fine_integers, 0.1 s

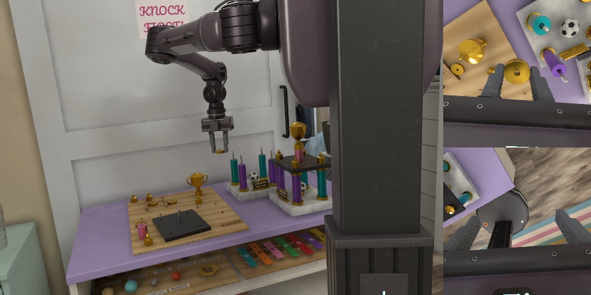R 407 -176 335, 0 0 -100, 0 -100 0, 110. L 516 367 186, 0 0 -100, -15 -99 0, 37. Base. Camera -740 181 459, 97 14 -21, 12 -99 -9
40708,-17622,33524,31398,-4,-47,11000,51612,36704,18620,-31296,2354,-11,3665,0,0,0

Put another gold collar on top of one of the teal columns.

40709,-17638,33533,31417,-7,-44,11000,54422,32500,20012,-31297,2417,-15,2919,-3,0,3
